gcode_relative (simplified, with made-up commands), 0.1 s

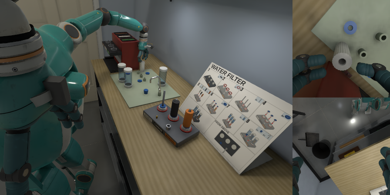R 260 -320 350, 0 0 -100, 0 100 0, 126, tips 0 -75 146, 12 74 147, -12 74 147. L 347 726 94, 1 0 -100, -37 -93 -1, 45, tips 0 31 130, 12 -30 131, -12 -30 131. Base. Camera 398 -478 571, -1 83 -56, 100 4 5

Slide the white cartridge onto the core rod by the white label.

T2 G91 G1 X0.1 Y-0.6 Z-6.8 A0.0 B0.0 C0.0 S44.9
